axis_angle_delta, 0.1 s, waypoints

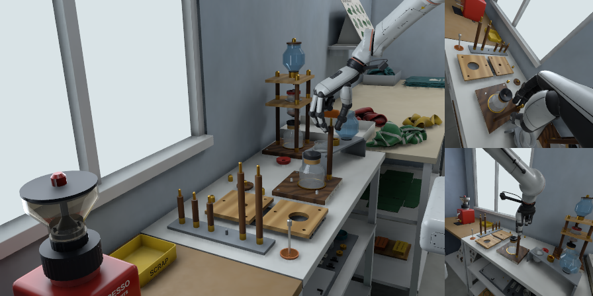R 514 -234 213, 1 -2 -100, 82 58 0, 22, tips 21 45 176, 34 89 179, 9 88 178, -14 57 93, -30 55 85. Base. Camera 121 1099 593, 50 -81 -31, -86 -51 -5

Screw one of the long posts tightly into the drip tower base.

position: 0.0 -0.1 -0.2; rotation: 0.04 0.04 1.00 14.0; gripper: 2.2; thumb: -0.1 0.0 0.0; index: 0.1 -0.1 0.0; ring: 0.0 0.0 0.0; little: 0.0 0.0 0.0
base: 0.0 0.0 0.0
